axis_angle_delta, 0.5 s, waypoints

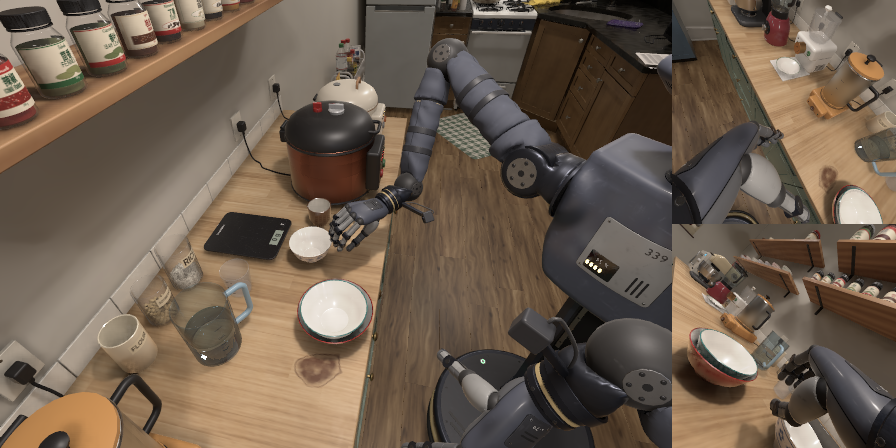R 414 -423 110, 66 -3 -75, 75 11 66, 28, tips 15 25 125, 21 69 126, 4 69 125, -13 69 122, -28 71 109. L 559 -12 263, 7 -74 -67, -80 -45 40, 96, tips 15 12 123, 21 -106 124, 4 -106 125, -13 -107 122, -28 -104 102. Camera 738 80 723, -38 -64 -67, -84 54 -3

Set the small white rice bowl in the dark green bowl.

right position: -2.0 -6.5 -1.2; rotation: 0.09 -0.01 -1.00 18.7; gripper: 2.8; thumb: 0.0 0.0 -0.1; index: 0.0 0.0 0.0; middle: 0.0 0.0 0.0; ring: 0.0 0.0 0.0; little: 0.0 0.0 0.0
left position: -0.1 0.0 0.0
